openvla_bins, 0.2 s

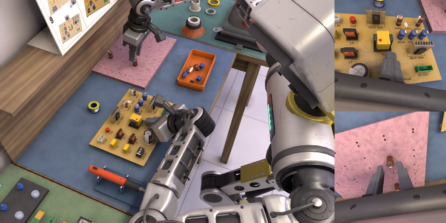R -108 -190 1093, -17 59 79, -39 70 -60, 26. L -52 31 948, -62 2 78, 63 -58 51, 0. Base. Camera 1535, 3 -64 -76

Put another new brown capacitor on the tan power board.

128 131 131 128 128 128 61 128 128 128 128 128 128 0 128 128 128
